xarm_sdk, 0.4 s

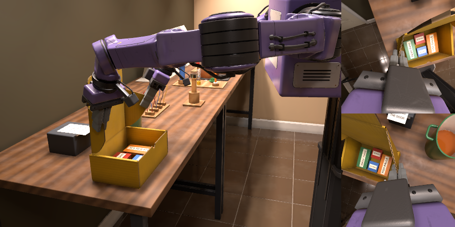R 528 -38 167, 50 14 -86, 27 -96 1, 6. L 594 220 186, 29 -21 -93, -62 -79 -1, 7. Base. Camera 278 1029 508, 14 -93 -33, -99 -14 -3
right.set_servo_cartesian([528.0, -38.2, 166.5, 179.7, -31.1, 16.1])
right.set_gripper_position(58)
left.set_servo_cartesian([594.3, 219.9, 186.1, -179.1, -21.3, -38.5])
left.set_gripper_position(59)
base.move(0.0, 0.0, 0.0)

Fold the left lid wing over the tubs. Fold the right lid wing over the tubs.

right.set_servo_cartesian([521.1, -14.9, 163.0, 179.4, -34.2, -1.8])
right.set_gripper_position(46)
left.set_servo_cartesian([581.4, 206.3, 182.8, -179.2, -24.4, -20.4])
left.set_gripper_position(37)
